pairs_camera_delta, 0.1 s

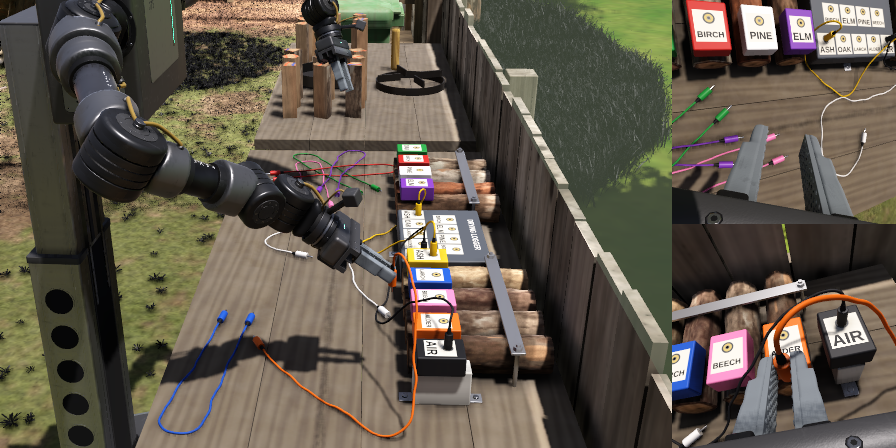R 86 80 1394, 81 54 22, -3 42 -91, 12. L 25 -345 2086, 31 95 -4, -38 9 -92, 27. Base. Camera 1701, 0 -91 -42

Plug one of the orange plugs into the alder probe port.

R: position x=+42 y=+7 z=-3 rotation rx=+0.0 ry=+0.0 rz=+0.1 grip=-12 | L: position x=+0 y=+0 z=+0 | base forward=+0 left=+0 turn_left=+0.0
